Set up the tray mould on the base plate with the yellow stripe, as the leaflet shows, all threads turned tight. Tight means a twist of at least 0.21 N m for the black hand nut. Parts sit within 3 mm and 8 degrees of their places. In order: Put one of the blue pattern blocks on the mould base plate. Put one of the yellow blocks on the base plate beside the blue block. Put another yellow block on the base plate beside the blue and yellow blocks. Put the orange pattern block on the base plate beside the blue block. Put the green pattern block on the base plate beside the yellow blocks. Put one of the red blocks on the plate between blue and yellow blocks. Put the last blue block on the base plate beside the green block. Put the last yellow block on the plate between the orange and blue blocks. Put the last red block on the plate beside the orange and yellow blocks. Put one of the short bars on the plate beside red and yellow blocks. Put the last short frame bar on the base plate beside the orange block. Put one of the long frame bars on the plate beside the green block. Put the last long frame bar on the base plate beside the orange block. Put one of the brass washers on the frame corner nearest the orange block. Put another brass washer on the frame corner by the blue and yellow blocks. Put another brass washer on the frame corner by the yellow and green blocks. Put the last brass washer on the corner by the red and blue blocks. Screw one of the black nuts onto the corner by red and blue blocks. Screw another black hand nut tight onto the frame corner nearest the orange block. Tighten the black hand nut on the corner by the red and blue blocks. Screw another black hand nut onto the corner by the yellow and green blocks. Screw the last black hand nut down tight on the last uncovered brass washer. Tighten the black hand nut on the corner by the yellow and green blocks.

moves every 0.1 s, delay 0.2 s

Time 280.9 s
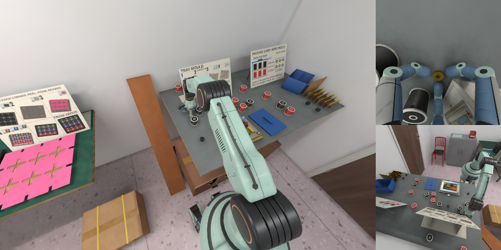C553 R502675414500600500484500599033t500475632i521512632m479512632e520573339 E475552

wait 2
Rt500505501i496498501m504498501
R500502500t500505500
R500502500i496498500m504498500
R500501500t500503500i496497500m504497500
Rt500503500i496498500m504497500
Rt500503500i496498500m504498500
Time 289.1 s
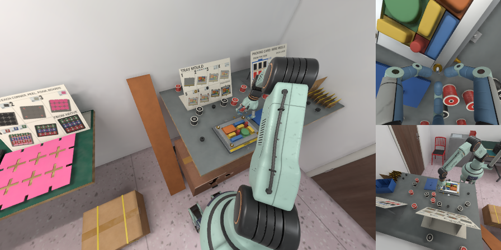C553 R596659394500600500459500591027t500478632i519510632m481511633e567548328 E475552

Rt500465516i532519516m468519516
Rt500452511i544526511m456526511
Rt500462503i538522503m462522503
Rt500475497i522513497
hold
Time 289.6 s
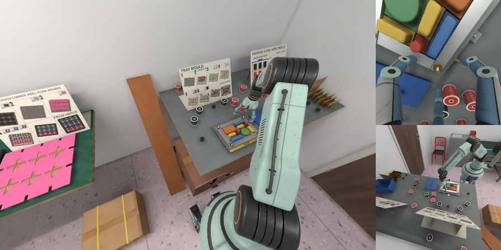C553 R596659394500600500459500591115t500435650i557533650m443533650e567548328 E475552

Rm498501499
hold
R500495500t500513500i490494500m510494499
R500486500i489494500
R495477504501497500500t500511500i490494500m508495499
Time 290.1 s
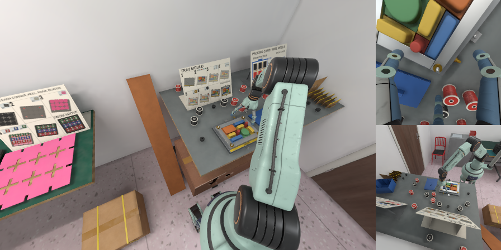C553 R596659394500600500459500591142t500419646i570541646m430541647e567548328 E475552

R484474511500492500500t500506500i491494500m509495500
R471479520500488500500t500505500i490494500m510494500
R460489528500486500500t500505500i490494500m510494500
R454498532500485500500t500506500i490495500m510494500
R454505533500486500500t500507500i490494500m510494500
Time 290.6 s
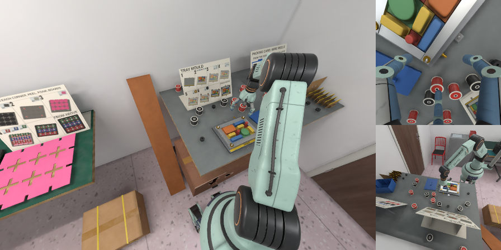C553 R587647401500600501447500585108t500436647i552530647m447530647e562545327 E475552

R454509532500486500500t500508500i490494500m510494500
R454512532500486501500t500508500i490494500m510494500
R457514530500486501500t500509500i490494500m510494500
R461517528501486500500t500509500i489494500m511494500
R470517521501488500500t500511500i489494500m511494500
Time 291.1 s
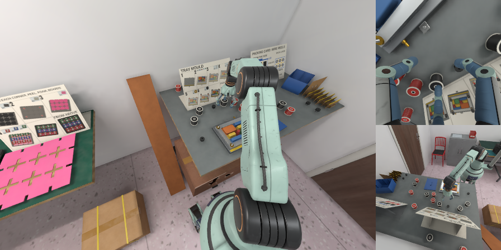C553 R562651419500600499426500567077t500447647i537521647m462522647e552558336 E475552

R481516513501491501500t500512500i495497500m506497500
R490512508501494501500t500512500i495497500m505497500
R497505503t500513500m503498500
Rt500503499i494497499m506497499
R500499500t500504500i499499500m501499500
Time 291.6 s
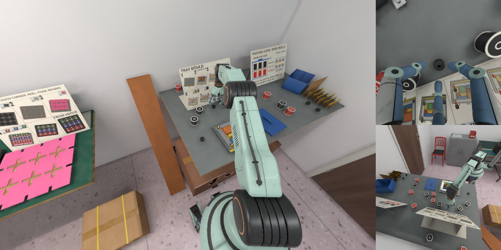C553 R550659427500600500415500553047t500465647i526515647m474515647e546575343 E475552

Rt500504499i497498499m503498499
Rt500507498i494496497m506496497
Rt500501500i501501500m499501500
Rm497502501
hold
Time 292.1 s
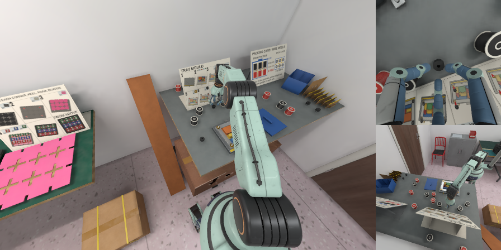C553 R550659427500600500415500553032t500474645i520511645m480511645e546575343 E475552

R500503500
R500508500
R499513500499500499500
R499516501
R500515501500500500500
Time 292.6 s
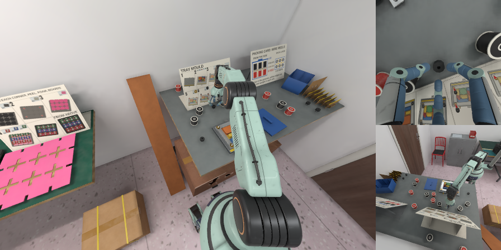C553 R550661427500600500415500553039t500472646i524514646m476514646e546576343 E475552

R501512500
R500508499
hold
hold
hold
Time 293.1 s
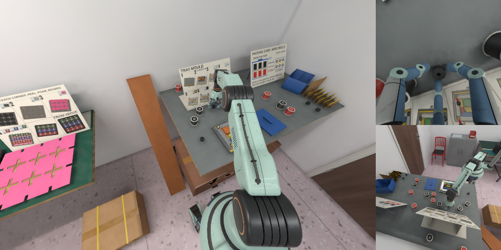C553 R550668427500600500415500553039t500472646i524514646m476514646e545581344 E475552

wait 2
Rt500512500i490494500m510494500
Rt500503499i497498499m503498499
Rt500503500i497498500m503498500
Rt500501500i499499500m501499500
Rt500506499i494497498m506497498
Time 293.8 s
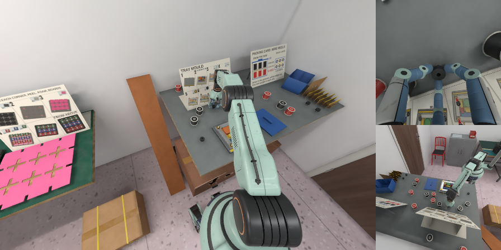C553 R550668427500600500415500553029t500477646i519511646m481511646e545581344 E475552

Rt500509497i490494496m511494496
Rt500510496i488493494m513493494
hold
Rm511493494
hold
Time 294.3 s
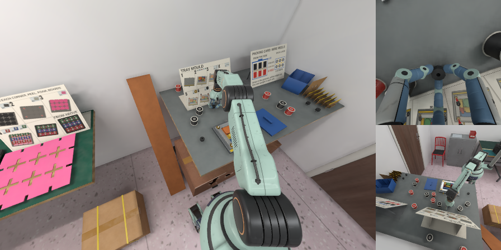C553 R550668427500600500415500553024t500480646i517510646m483511646e545581344 E475552

Rm511492494
hold
hold
R505494497500498500500
R511488493500496500500
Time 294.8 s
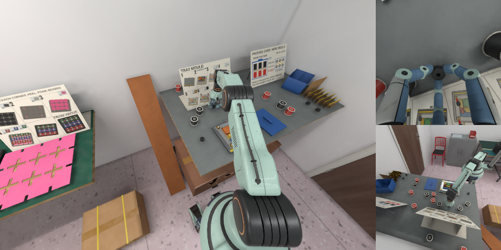C553 R550668427500600500415500553024t500480646i517510646m483510646e545581344 E475552

R520484486500493500500
R527483480500491500500
R534482476500491500500
R540481472500490500500
R542483470499490500500
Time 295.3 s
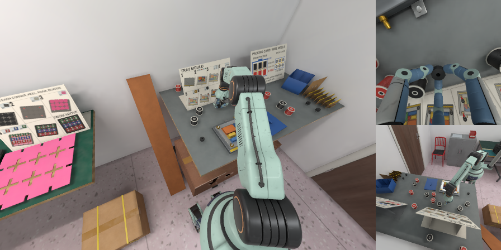C553 R560661420500600500410500543024t500480646i517510646m483510646e549568340 E475552

R543485470499490500500
R542487470499490500500
R541489470499490500500
R538493473500490500500
R533497478500490499500
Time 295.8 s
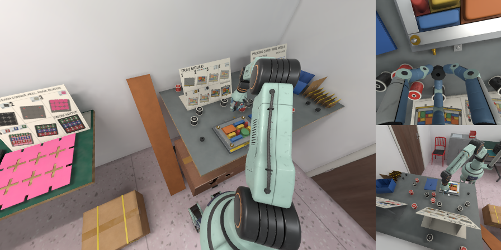C553 R582652404500600500403500525024t500480646i517510646m483510646e559550331 E475552

R524502484499492499500
R515506489499494500500
R507505495
R503501499500499499500
hold
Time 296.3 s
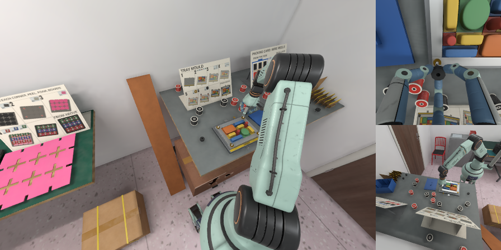C553 R596653394500600500401500510024t500480646i517510646m483510646e566545326 E475552

hold
Rt500510496i489495496m510492495
hold
hold
R500501500
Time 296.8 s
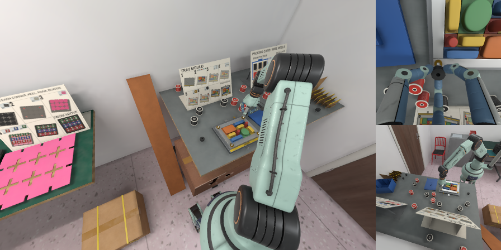C553 R596653394501600500401501510024t500480646i517510646m482510646e566545326 E475552

R500503499
R500504499
R500504500
R500503500
R500502500
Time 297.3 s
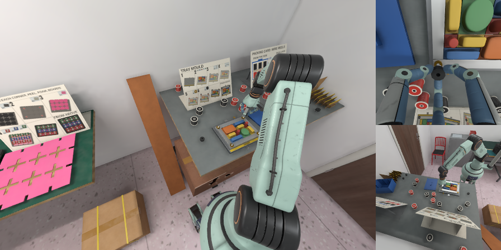C553 R596654394501600500401501510024t500480646i517510646m482510646e566545326 E475552

R500503500
R500505500
R500500500
Ri491493495
hold
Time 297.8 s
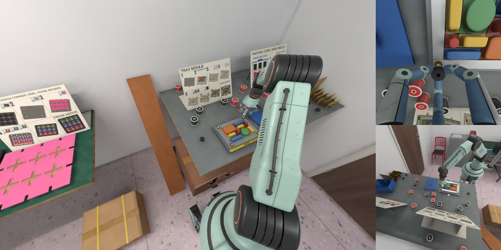C553 R596655394501600500401501510024t500480646i516510646m482510646e566546327 E475552

hold
hold
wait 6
R501500499499499500500
R501499499498499500500
R501499499498500499500
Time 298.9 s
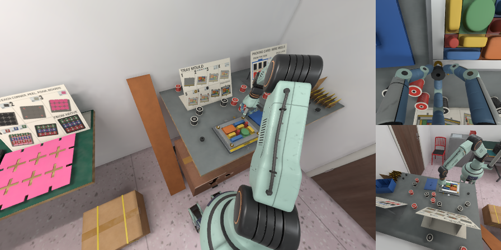C553 R596654394501600500400501510024t500480646i517510646m482510646e566546326 E475552

R500501500
R500502500
R500504500
R500505500
R500500500
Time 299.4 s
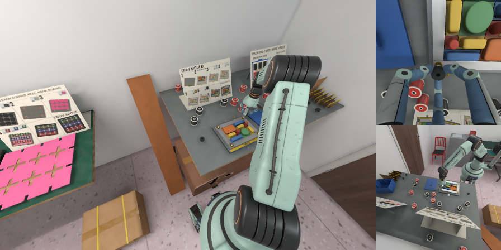C553 R597655394502600498400502509024t500480646i517510646m482510646e566547327 E475552

hold
hold
R500500500
hold
hold
hold
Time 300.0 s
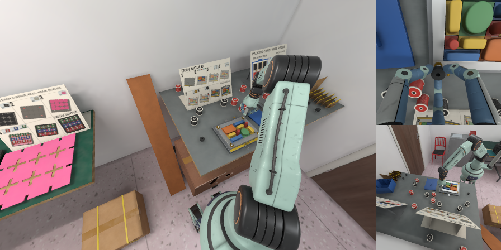C553 R597654393502600498400502509024t500480646i517509646m482510646e566547327 E475552

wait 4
R500500500499500500500
R500499501498500500500
R499500501497500500500
hold
R500502500
R500504500
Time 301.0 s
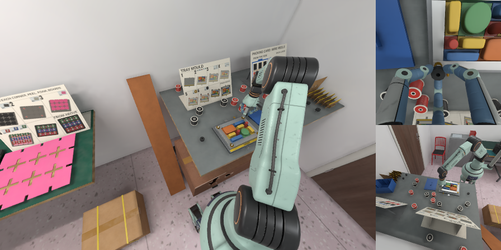C553 R596654394502600495400502509024t500480646i517509646m482510646e566548327 E475552

R500505500
R500500500
hold
hold
hold
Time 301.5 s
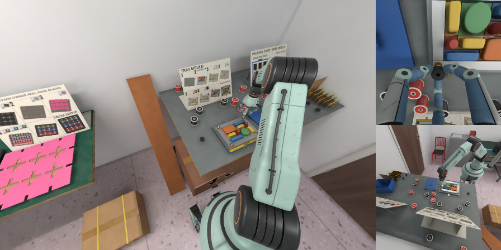C553 R596654394502600495400502509024t500480646i517509646m482510646e566548328 E475552

Ri491495496m511493494
hold
hold
hold
hold
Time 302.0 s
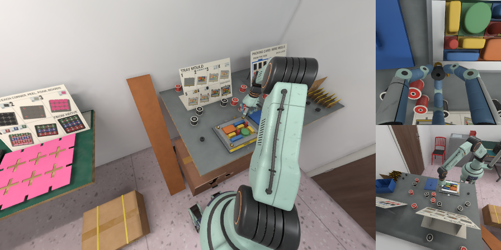C553 R596654394502600495400502509024t500480646i517510646m482510646e566548328 E475552

R500499500
hold
R501499500
R500499500
R499499500
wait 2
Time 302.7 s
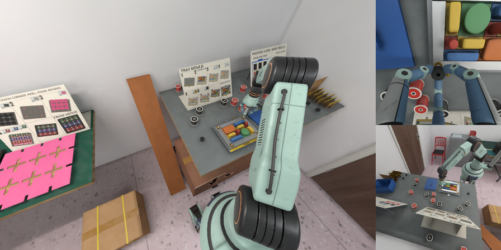C553 R596654394502600495400502509024t500480646i517510646m482510646e566548328 E475552

R500501500
R500502499
hold
R500501500
hold
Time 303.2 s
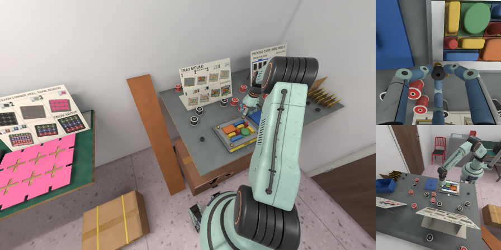C553 R596654393502600495400502509024t500480646i517510646m482510646e566548328 E475552

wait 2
R500500501
R500500502
R499500502
R501498501
hold
Rt499511495m510492495
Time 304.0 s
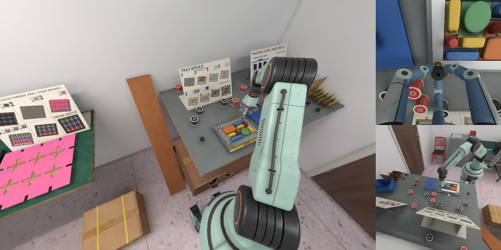C553 R596654394502600495400502509024t500480646i517510646m482510646e566548328 E475552

R501501500
hold
R500501500
R500501500
R500502500
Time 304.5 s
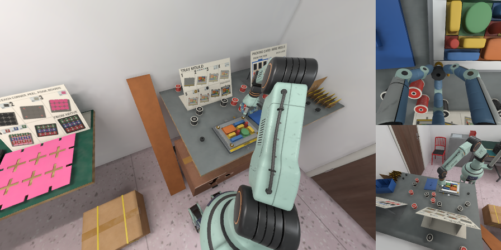C553 R597654394502600495400502509024t500480646i517510646m482510646e566548328 E475552

hold
R500501500
R500501500
R500502500
hold
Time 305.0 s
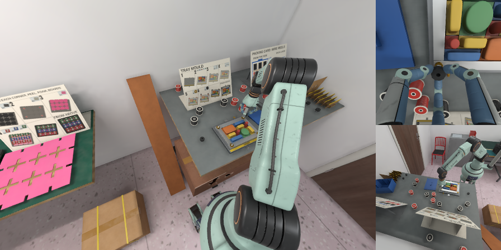C553 R597655394502600495400502509024t500480646i517510646m482510646e566549328 E475552

R500501500
R500501500
hold
R500501500
hold
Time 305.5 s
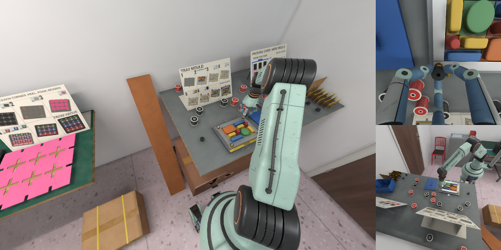C553 R597656394502600495400502509024t500480646i517510646m482510646e566549328 E475552

R500502500
hold
R500502500
hold
R500502500
hold
Rt499510495m510493495
hold
R500501499501500501500
R500500500500500500500
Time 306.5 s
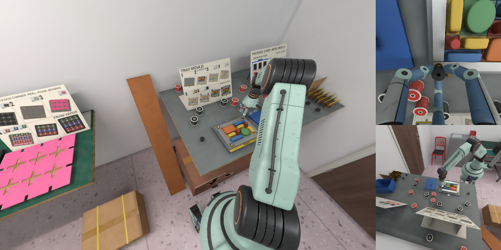C553 R597656394502600495400502509024t500480646i517510646m482510646e566549329 E475552

hold
hold
hold
hold
R500500501500524500500t499511495i489493494m512492495
R500500501500548500500t499512495i487492493m513492494
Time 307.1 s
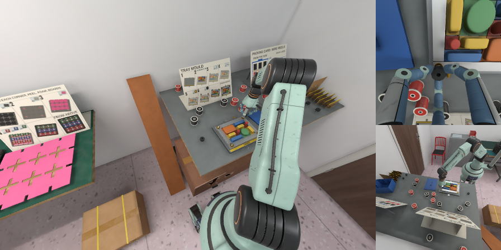C553 R597656394502600495400502509024t500480646i517510646m482510646e566549328 E475552

R500501500500558500500t499512495m512491494
R500501500500557500500
R500500500500557500500
R500500501500558500500
R500501501499558500500
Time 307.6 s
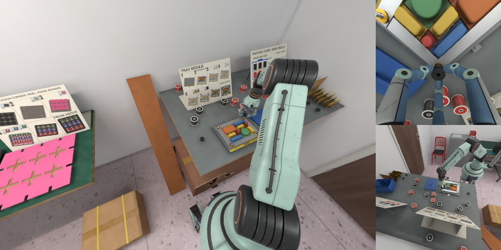C553 R597656394497600496445502584024t500480646i518509646m483511646e568550328 E475552

R500501501500558500500
R500501501500559499500t499513494i486495494m511490494
R500501500500558500500
R500501501500558500500
R500501501500558500500
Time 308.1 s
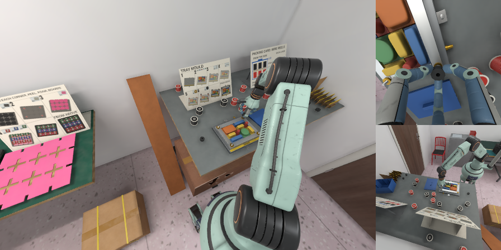C553 R597656394495600500550502587024t500480646i517509646m482510646e568548327 E475552

R500500501500558499500
R500501501500557499500
R500501501501557500500
R500501500501557500500t499513494i489493494m513492494
R500501500500557499500
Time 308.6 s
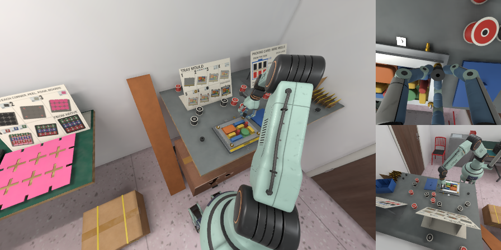C553 R597656394498600505600502495024t500480646i515510646m481509646e567546326 E475552

R500501501500557499500
R500501501500558499500
R500501501500558500500
R500501501500559500500
R501501500500555499500
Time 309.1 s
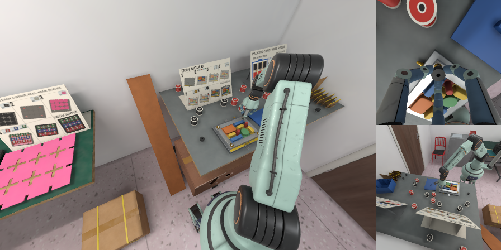C553 R597657394504600504543502410024t500481646i516510646m482510646e566545326 E475552

R501501500500534499500
hold
hold
Rt499511495i488492494
Rt499509496i491494495m510493495
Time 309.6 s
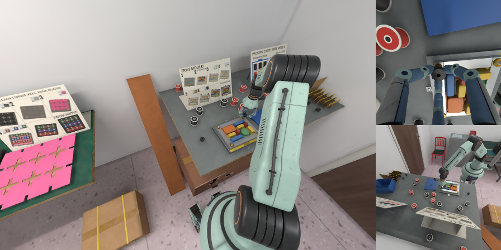C553 R597657394505600501481502402024t500481646i516510646m482511646e565546327 E475552

Rt500503499i497498499m503498499
Rt500499500i501501500m499500500
Rt500497500i503502500m497501500
R500501500500495500500t500495500i504502500m496502500
R500500500499477500500t500493500i507503500m495503500
R500500500498459500500
R500500500498450501500m498501500
R500500500498447501500
R500500500498447501500
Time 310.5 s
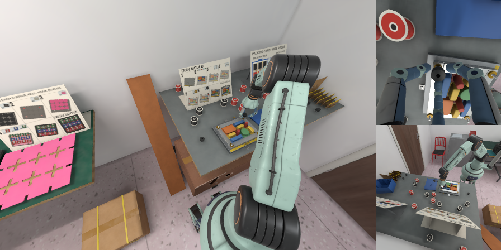C553 R597657394505600501514500401039t500473646i523514646m476514646e565546327 E475552

R500500500498446501500
R500500500498447501500
R500500500498447501500
R500500500499447501500
R500500500499447501500
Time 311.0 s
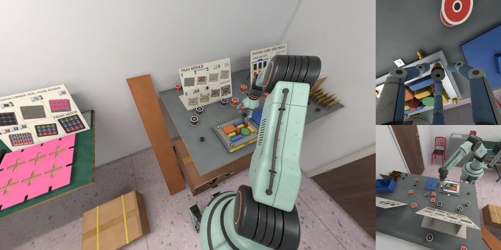C553 R597657394503600501591498459041t500472646i525515646m475514646e566547327 E475552

R500500500499446501500
R500500500499447501500
R501500500499447501500
R500500500499446501500
R500500500500446501500
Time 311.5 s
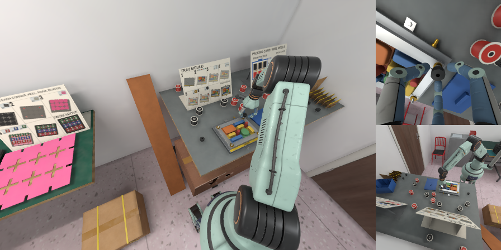C553 R597657394501600501584499555041t500472646i525515646m475514646e566547327 E475552

R500500500500447500500
R500500500500447500500
R500500500500448500500
R500500500500446500500
R500500500500447500500
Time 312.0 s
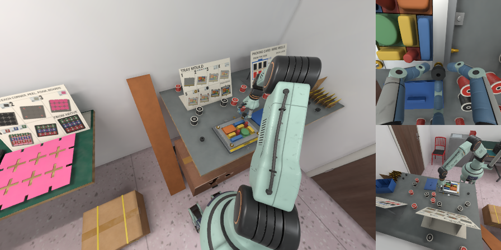C553 R597657394500600500498500600041t500472646i525515646m475514646e567547327 E475552

R500500500500447500500
R500500500500447500500
R500500500500446500500
R500500500499447500500
R500500500499446500500
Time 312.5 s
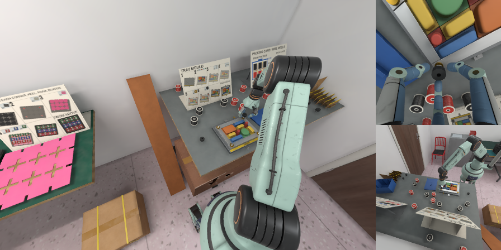C553 R597657394500600501414500551041t500472646i525515646m475514646e567547327 E475552

R500500501500447500500
R500500500500448500500
R500500500500450500500
R500500500500461500500
R500500500500473500500
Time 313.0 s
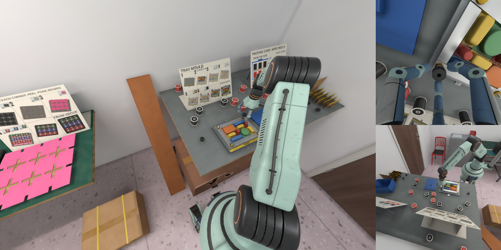C553 R597657394500600500411500454041t500472646i525515646m475514646e567547327 E475552

R500500500500486500500
hold
hold
hold
hold
